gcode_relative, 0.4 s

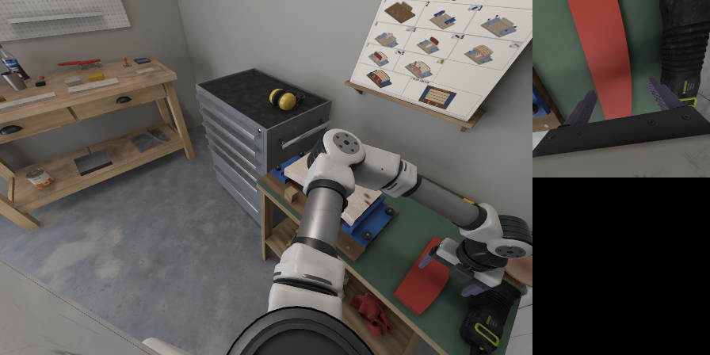R 619 -337 74, 4 -6 -100, -42 -91 4, 91. Base. Head 22 45. Camera 245 30 663, 66 27 -71, 37 -93 0

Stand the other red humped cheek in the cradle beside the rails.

G91 G1 X33.9 Y-1.9 Z-31.0 A3.0 B1.8 C-2.9 S91.4
